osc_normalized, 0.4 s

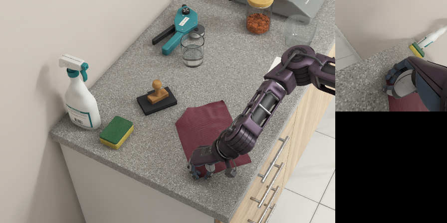R 525 -326 921, 1 0 -100, 87 -50 1, 12, tips 13 27 105, 20 52 105, 5 51 105, -8 34 55, -18 33 50. Camera 757 489 2144, -12 -66 -75, -97 24 -5

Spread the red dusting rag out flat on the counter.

[-0.048, -0.075, 0.245, 0.001, -0.002, -0.071, 0.68, 0.000, 0.000, 0.000, 0.001, -0.007, -0.003, 0.000, 0.000, 0.000, 0.000, 0.000, 0.000, 0.000, 0.000, 0.000]
